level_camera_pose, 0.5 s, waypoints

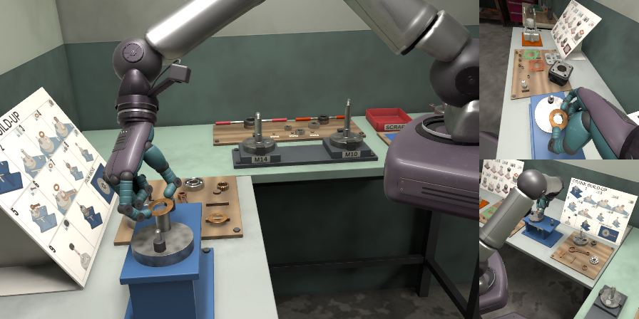R -132 332 588, 39 92 -6, -52 17 -84, 22, tips 16 21 107, 17 72 108, 6 45 65, -10 43 57, -22 41 52. Base. Camera 491, -1 40 92, 100 4 0
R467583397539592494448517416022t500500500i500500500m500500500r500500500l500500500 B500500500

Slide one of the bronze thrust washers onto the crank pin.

R467584398536593496448517416007t500502499i501496499l501499501
